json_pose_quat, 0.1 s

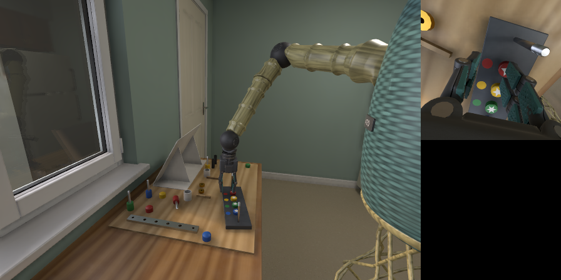R 617 -304 70, 0 0 -100, -92 -38 0, 44. Base. Camera 332 539 563, 39 -88 -28, -91 -41 1
{"arm": {"position": [0.617, -0.304, 0.070], "rotation": [0.002, -0.832, 0.555, -0.001], "gripper": 0.044}, "base": [0.000, 0.000, 0.000]}

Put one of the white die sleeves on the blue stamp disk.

{"arm": {"position": [0.659, -0.280, 0.081], "rotation": [0.001, -0.776, 0.630, -0.001]}}
